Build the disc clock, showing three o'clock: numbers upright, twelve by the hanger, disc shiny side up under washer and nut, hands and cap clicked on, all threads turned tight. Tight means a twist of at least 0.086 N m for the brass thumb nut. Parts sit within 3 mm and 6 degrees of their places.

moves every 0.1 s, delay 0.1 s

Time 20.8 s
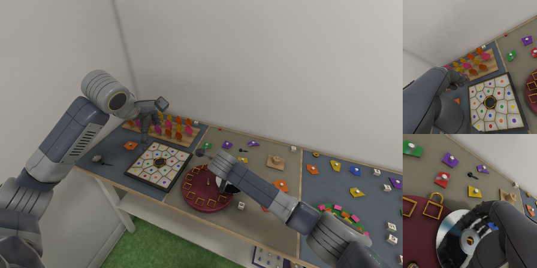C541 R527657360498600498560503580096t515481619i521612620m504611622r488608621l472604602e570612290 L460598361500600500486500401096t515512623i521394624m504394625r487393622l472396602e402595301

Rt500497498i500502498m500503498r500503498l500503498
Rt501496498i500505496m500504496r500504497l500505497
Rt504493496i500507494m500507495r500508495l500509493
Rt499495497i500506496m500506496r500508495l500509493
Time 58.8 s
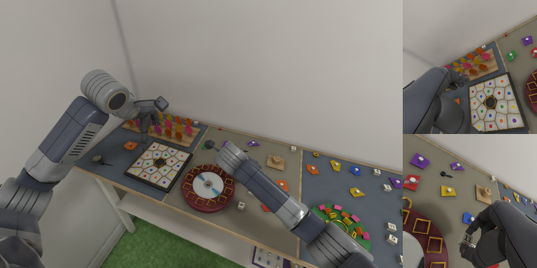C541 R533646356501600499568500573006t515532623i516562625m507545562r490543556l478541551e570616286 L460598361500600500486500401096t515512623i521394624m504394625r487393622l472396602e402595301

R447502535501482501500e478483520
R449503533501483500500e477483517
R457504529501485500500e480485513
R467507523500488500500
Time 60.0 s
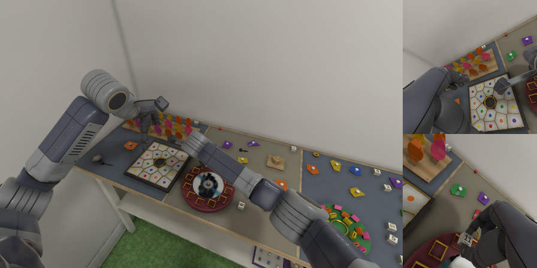C541 R503648375500600500539500592006t515532624i516562625m507545562r490543556l478541551e550604299 L460598361500600500486500401096t515512623i521394624m504394625r487393622l472396602e402595301

R499503502
R499504503
hold
hold
hold
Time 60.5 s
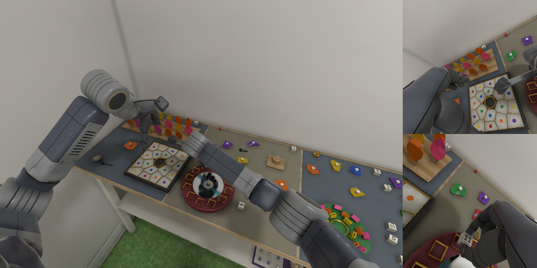C541 R503649375500600500539500592006t516532624i516562625m507545562r490543556l478541551e550604299 L460598361500600500486500401096t515512623i521394624m504394625r487393622l472396602e402595301

R498505502
R498508502500501500500
R498512501
R498513501499501499500
R499511502
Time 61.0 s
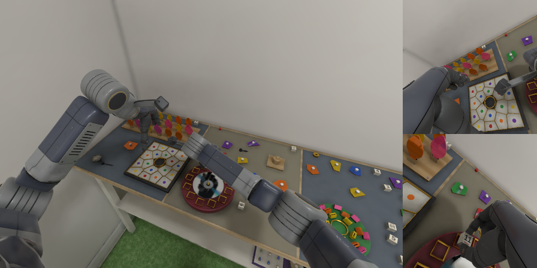C541 R503651375499600500540500592006t516532624i516562625m507545562r490543556l478541551e549604299 L460598361500600500486500401096t515512623i521394624m504394625r487393622l472396602e402595301

R498507503t501509497i501491497
Rt500503499i500497499
R499503502t500499500i500501500
Rt500498500i500502500
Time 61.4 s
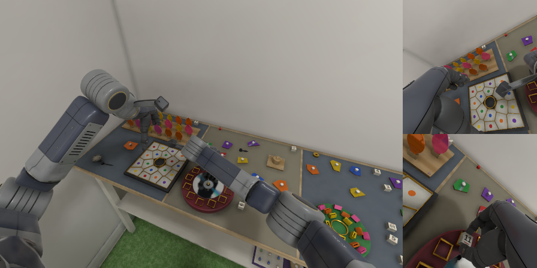C541 R503654375500600499540500591007t515532624i516562625m507545562r490543556l478541551e548605298 L460598361500600500486500401096t515512623i521394624m504394625r487393622l472396602e402595301

Rt500498500
Ri500501500
hold
Rt500498500m500499503r500498502l500499501
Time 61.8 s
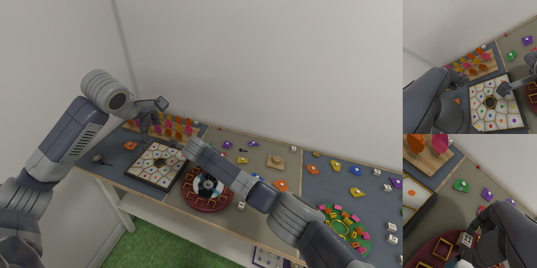C541 R503654375500600499540500591010t515529624i516564625m507545562r490543556l478541551e548605298 L460598361500600500486500401096t515512623i521394624m504394625r487393622l472396602e402595301

Ri500501500m500499506r500499504l500499503
Rt500498501i500502501r500498507l501497504
Rt500498501i499502501m500500505l501499506
Rm500500502r500500504l500500504
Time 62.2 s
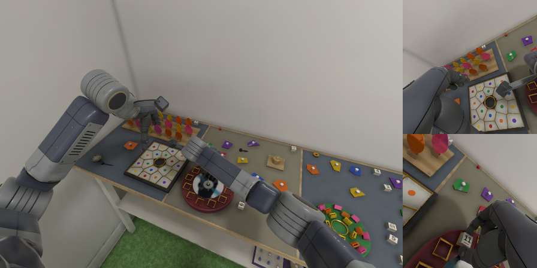C541 R503654375500600499540500591012t515528624i516566625m507544567r490542560l478540554e548605298 L460598361500600500486500401096t515512623i521394624m504394625r487393622l472396602e402595301

R498499502m500500502r500500502l500500502
R500495501500501500500m500500502r500500502l500500502
R507492499500503500500
R516491496500505500500m500500502
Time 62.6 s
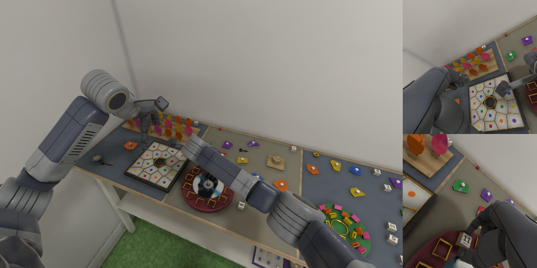C541 R503653375500600500541500591014t515526625i515568626m507543570r490541564l478539558e548604298 L460598361500600500486500401096t515512623i521394624m504394625r487393622l472396602e402595301

R529494490500509500500m500500502r500499501l501500501
R542498485500513500500t500497500i500503500m500500502e536515487
R552501482499516500500m499500502
R556502480499518500500
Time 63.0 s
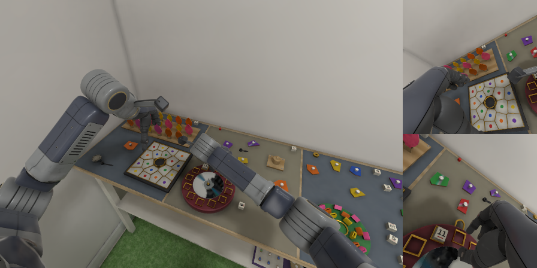C541 R516649370500600500553500585015t515526625i515568626m507543572r490540566l479539559e558608296 L460598361500600500486500401096t515512623i521394624m504394625r487393622l472396602e402595301

R558502479500519500500
R558502479500518499500e534517473
R558502479499518499500e531514473
R558503479499518500500e527513471
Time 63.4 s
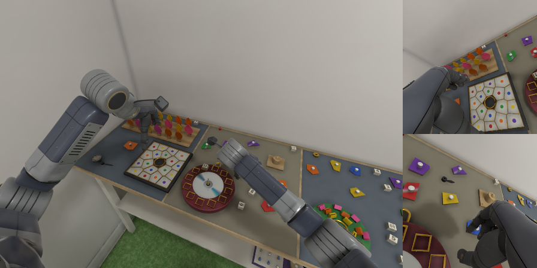C541 R541649360500600501573500568018t515523625i515570626m506543574r490540566l479539559e571615286 L460598361500600500486500401096t515512623i521394624m504394625r487393622l472396602e402595301

R558502479499519500500e524512470
R558502479499518499500e522511471
R558501479499518499500e520510471
R557501479499518499500e517508472
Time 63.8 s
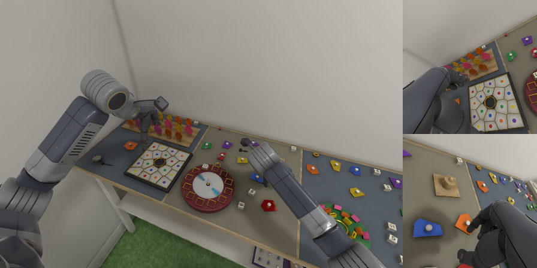C541 R567649351499600500589500545018t515523625i515570626m506543574r490540566l479539559e580620275 L460598361500600500486500401096t515512623i521394624m504394625r487393622l472396602e402595301

R557501479500518499500e516506473
R558502479500518499500
R558502479499518500500
R558501480499518500500
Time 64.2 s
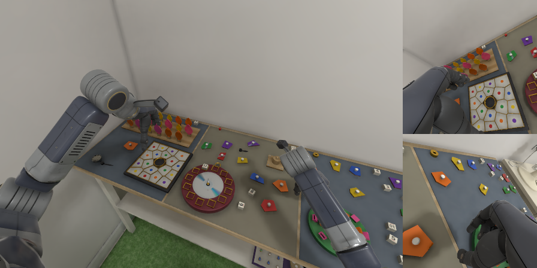C541 R593649341500600500598500519018t515523625i515570626m506543574r490540566l479539559e586623266 L460598361500600500486500401096t515512623i521394624m504394625r487393622l472396602e402595301

R557501480500518499500e514499483
R557501479500518499500e516497485
R558502479500519500500e515495487
R558502479500518500500e514493490
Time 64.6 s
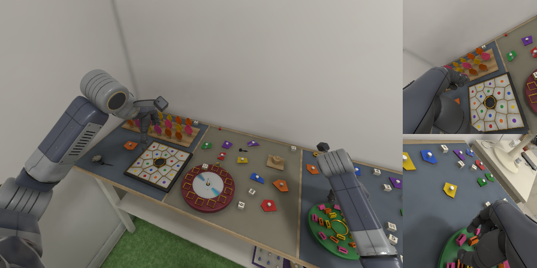C541 R618649331500600500600500492018t515523625i515570626m506543574r490540566l479539559e591622260 L460598361500600500486500401096t515512623i521394624m504394625r487393622l472396602e402595301

R557502479499518499500e515491493
R555503480499517499500e516489496
R548504483500515499500e514489497
R538506487500512499500e511491497
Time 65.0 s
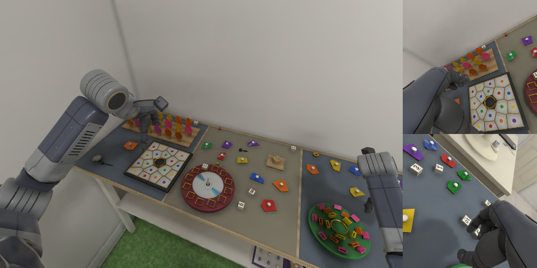C541 R643650321500600499594500465018t515523625i515570626m506543574r490540566l479539559e597618259 L460598362500600500486500401096t515512623i521394624m504394625r487393622l472396602e402595301

R523507491500508499500
R511506496500504500500
R504503500
hold
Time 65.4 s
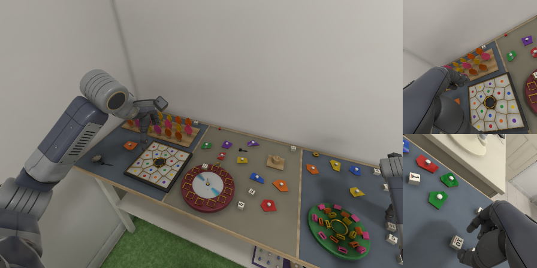C541 R655652316500600500588500453018t515523625i515570626m506543574r490540566l479539559e600615260 L459598362500600500486500401096t515512623i521394624m504394625r487393622l472396602e401595301

hold
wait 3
R499500501
hold
hold
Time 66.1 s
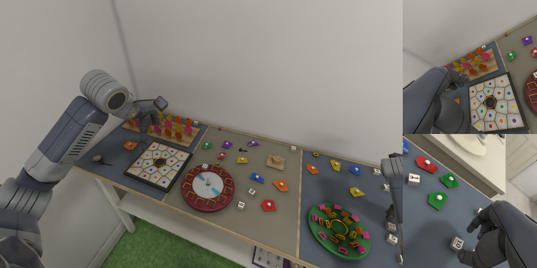C541 R656652317500600500589500453018t515523625i515570626m506543574r490540566l479539559e600615260 L459598362500600500486500401096t515512623i521394624m504394625r487393622l472396602e401595301

hold
R499504501
R499507501
R499512501
R499515501500500499500t500506500i500494500
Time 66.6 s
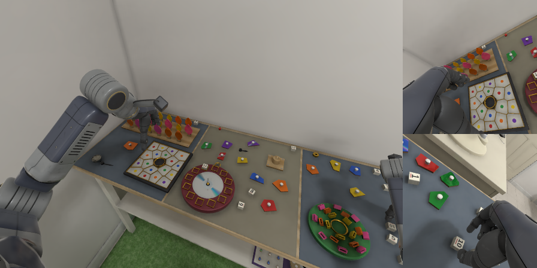C541 R656654317500600500589500454018t515523625i515570626m506543574r490540566l479539559e600615260 L459598362500600500486500401096t515512623i521394624m504394625r487393622l472396602e401595301

R499516501t500507500i500493500
R499514501t500507500i500493500
R499510501t500506500i500494500
R499507501t500504499i500494499
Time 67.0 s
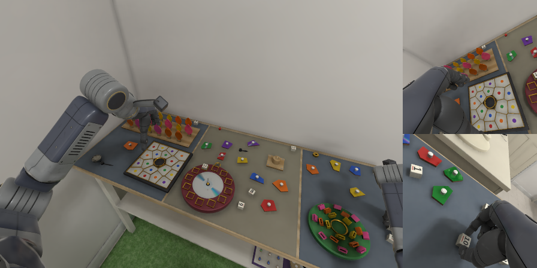C541 R655660316500600500589500454008t515530625i515564626m506543574r490540566l479539559e598617259 L459598362500600500486500401096t515512623i521394624m504394625r487393622l472396602e401595301

Rt501509497i502489496m500500498r500500498l500500498
Rt501513496i502486495m500500497r500500497
Rt501511497i502490497l501500497
Rt501515495i502487495m500500497r500500497
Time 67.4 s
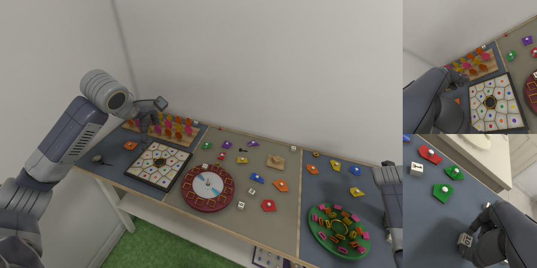C541 R655661316501600500589500454006t515531624i515561625m506543572r490540564l479539558e598617259 L460598362500600500486500401096t515512623i521394624m504394625r487393622l472396602e401595301

Rt502516495i503486495m500500497r500500497l501500497
Ri502485495m500500497
Ri502484495m500500497r500500497l500500498
Rm500500497l500500498
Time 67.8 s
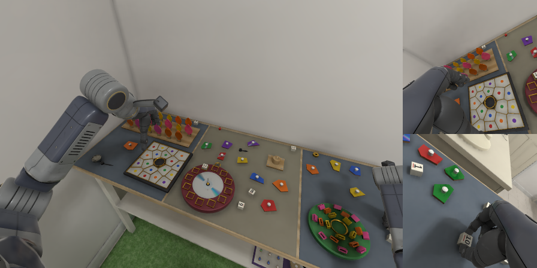C541 R655661316500600500589500453006t515532624i516561625m506544568r490540561l479539555e598617259 L460598362500600500486500401096t515512623i521394624m504394625r487393622l472396602e401595301

hold
Rt502516495m500500497r500501498l500501498
hold
R499497501500499500500t502515496i503485495m500501498
R496492502500498500500m500501498r499501499l500501499
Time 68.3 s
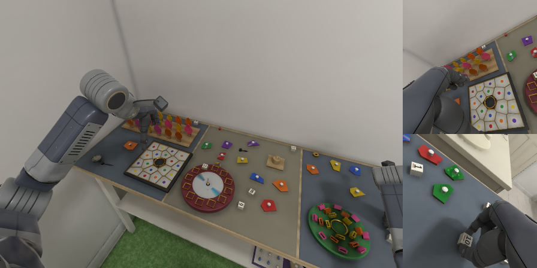C541 R655661316501600500589500453006t515531624i515561626m506544564r490541558l479540552e598617259 L460598362500600500486500401096t515512623i521394624m504394625r487393622l472396602e401595301

R486487505500493500500
R474483509500486500500t501514496i501486495r500501499l500501499
R461481515499478500500t501512496i501487496r500501499e496509484
R450481519499472500500i501489496e494510483
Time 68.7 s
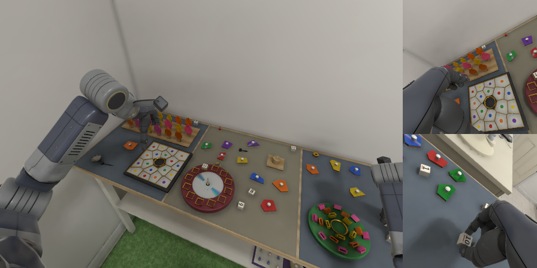C541 R650655318500600501593500464006t515531624i516561626m506545563r490541557l478541551e597619257 L459598361500600500486500401096t515512623i521394624m504394625r487393622l472396602e401595301

R443485521499468500500t501511497r500502499e491511483
R440489521499466501500e490511485
R439494522500465501500t502515495i503486495e490511487
R438498523500465501500t502516495i503485495e491510488
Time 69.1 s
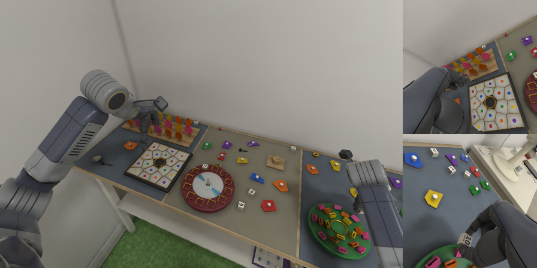C541 R626648326501600500600499510007t515531624i515561625m506545563r490543556l478541551e593624252 L460598362500600500486500401096t515512623i521394624m504394625r487393622l472396602e402595301

R438500523500465501500i502485495e492507491
R438501523500465500500e494505493
R437502522500464500500e496503496
R438501522500464501500e499501500
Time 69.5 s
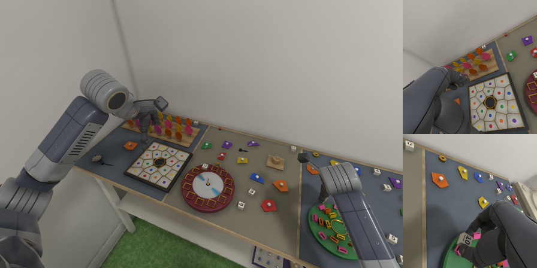C541 R599647336501600500581500559006t515532624i515561625m506545562r490543556l478541551e590626250 L460598362500600500486500401096t515512623i521394624m504394625r487393622l472396602e402595301

R438501522500465501500e501498505
R438501523500465501500e504495510
R438501523500465501500e505492514
R438501523500465501500e505490518
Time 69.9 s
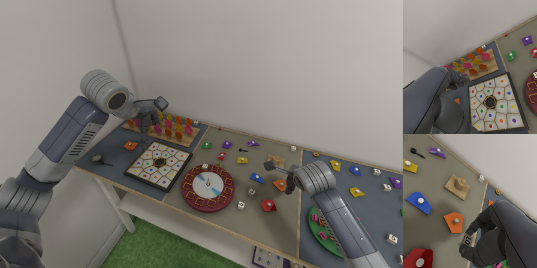C541 R572646345500600500539500592006t515532624i515561625m506545562r490543556l478541551e590625256 L460598362500600500486500401096t515512623i521394624m504394625r487393622l472396602e402595302

R438501522500465501500e503488523
R438501523500465501500e502485527
R438501523500465501500e498483531
R439501523500465501500e494481533
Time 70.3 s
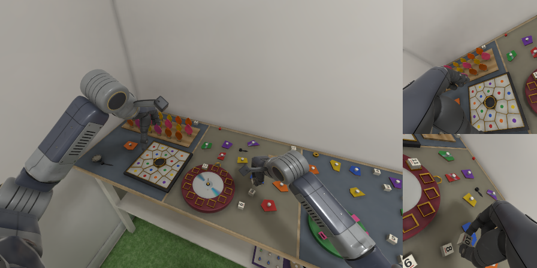C541 R545646353501600499486501599006t515532624i515561625m506545562r490543556l478541551e590618269 L460598361500600500486500401096t515512623i521394624m504394625r487393622l472396602e402595301

R439501523500465501500e488479535
R438501524501465501500e481478537
R438501524501465501500
R441502523500467501500
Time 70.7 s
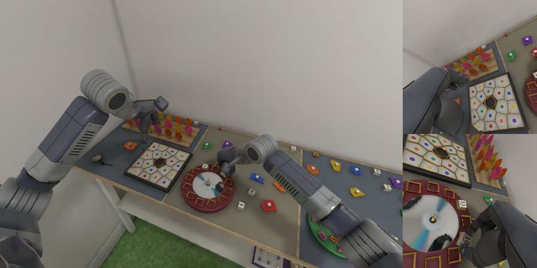C541 R518646362501600499437501578006t515532624i515561625m506545562r490543556l478541551e583608287 L460598361500600500486500401096t515512623i521394624m504394625r487393622l472396602e402595301

R449504520500472501500
R460506517500478501500
R476507512500486501500
R488507507500493500500
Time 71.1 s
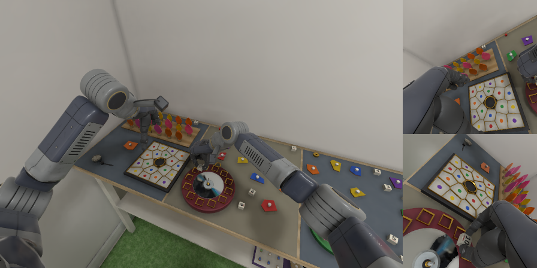C541 R497647370500600499410501544006t515532624i515561625m506545562r490543556l478541551e564599300 L460598361500600500486500401096t515512623i521394624m504394625r487393622l472396602e402595301

R496505504
hold
hold
hold
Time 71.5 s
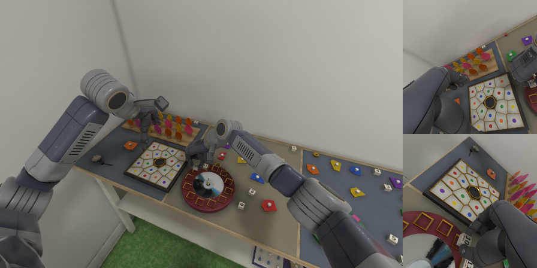C541 R494648371500600499408501539006t515532624i515561625m506545562r490543556l478541551e559598302 L460598361500600500486500401096t515512623i521394624m504394625r487393622l472396602e402595301

hold
hold
R499503503
hold
R499503503
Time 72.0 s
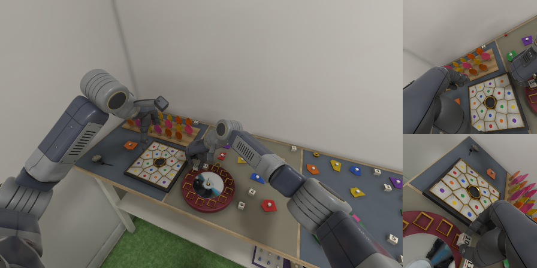C541 R494649371500600499408501539006t515532624i515561625m506545562r490543556l478541551e559598302 L460598361500600500486500401096t515512623i521394624m504394625r487393622l472396602e402595301

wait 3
R498505503
R498509503501501501500
R497512504
R498513504500501500500
